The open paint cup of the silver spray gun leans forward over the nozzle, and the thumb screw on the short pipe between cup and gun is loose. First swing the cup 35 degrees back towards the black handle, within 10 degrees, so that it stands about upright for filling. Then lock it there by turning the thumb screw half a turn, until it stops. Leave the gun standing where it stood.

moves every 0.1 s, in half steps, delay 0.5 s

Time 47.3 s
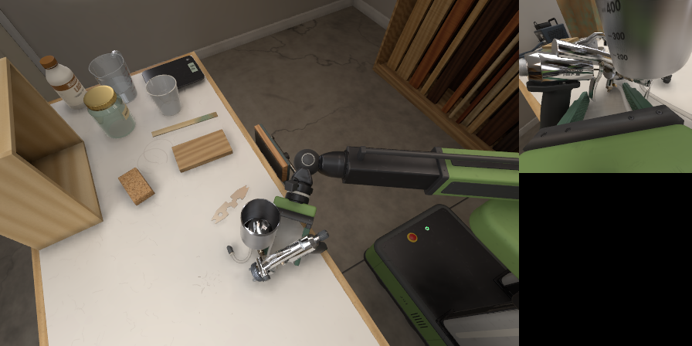C558 R507682298470535412405500532075e552658354

R534462599483498504500
R537456603481498505536
R540456595483500506500
R540462580483500504500
R530472555
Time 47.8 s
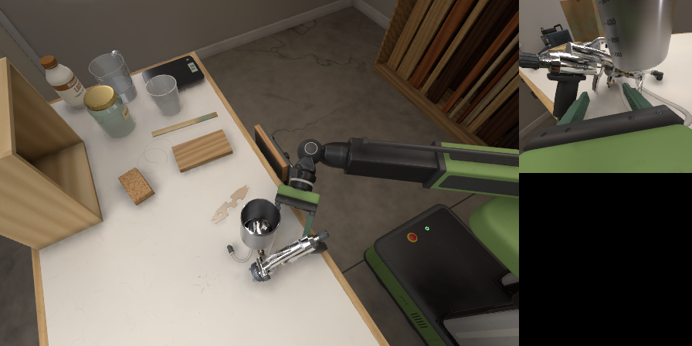C558 R511678307470530410405500531075e555658361

R518484531493500502500
hold
hold
hold
hold
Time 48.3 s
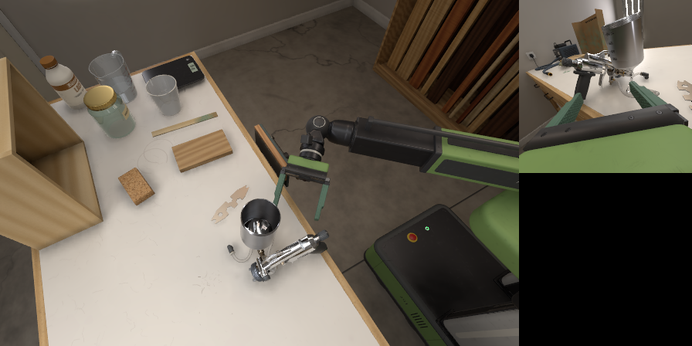C558 R519670326469519407405500531110e562658380

hold
hold
hold
hold
hold
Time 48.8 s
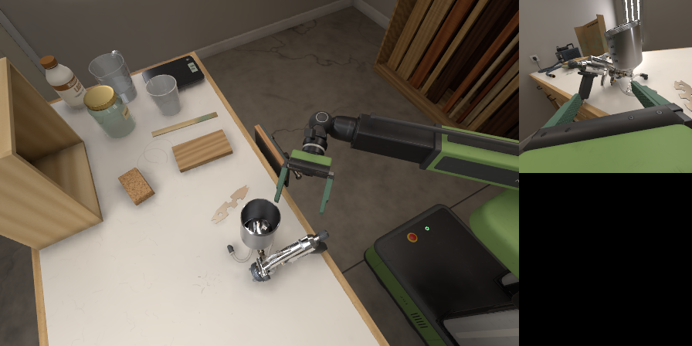C558 R520669328469517406405500531110e565658383

hold
hold
hold
hold
hold
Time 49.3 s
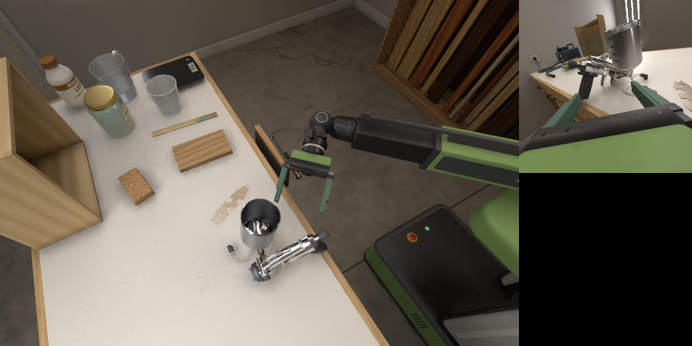C558 R520669328469517406405500531110e565658383

hold
hold
hold
hold
hold
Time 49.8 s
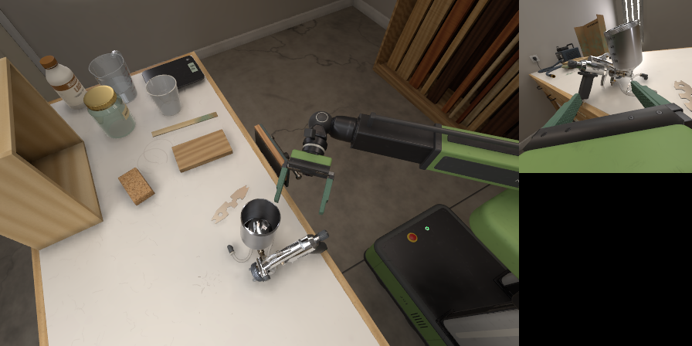C558 R520669328469517406405500531110e564658383

hold
hold
hold
hold
hold
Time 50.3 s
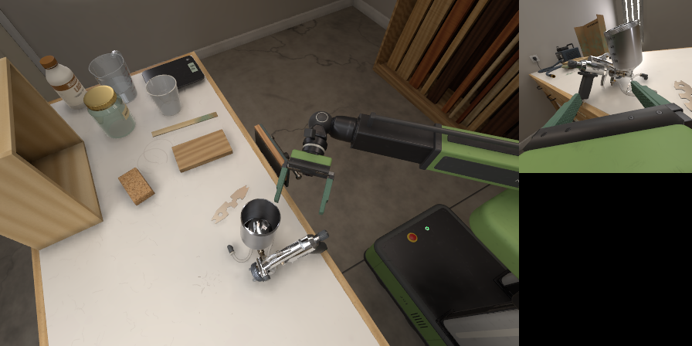C558 R520669328469517406405500531110e564658383

done
